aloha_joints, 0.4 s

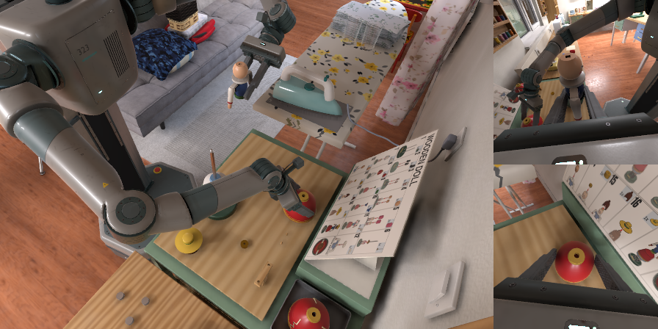R joints 70 21 -87 77 -118 49 -160, 782 -2 825, 43 38 -82, 67 -75 0, 96. L joints 95 58 -96 113 144 -50 114, 510 107 1104, -15 -85 -50, -98 17 0, 38. Torso joints 718. Base. Camera 802 -530 1664, -24 56 -80, 92 40 1
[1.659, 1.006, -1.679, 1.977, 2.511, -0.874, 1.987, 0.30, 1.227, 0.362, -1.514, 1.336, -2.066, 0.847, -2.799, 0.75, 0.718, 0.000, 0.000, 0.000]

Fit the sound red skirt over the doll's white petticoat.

[1.655, 1.007, -1.680, 1.978, 2.510, -0.872, 1.984, 0.23, 1.282, 0.383, -1.490, 1.398, -2.036, 0.914, -2.780, 0.71, 0.720, 0.000, 0.000, 0.000]
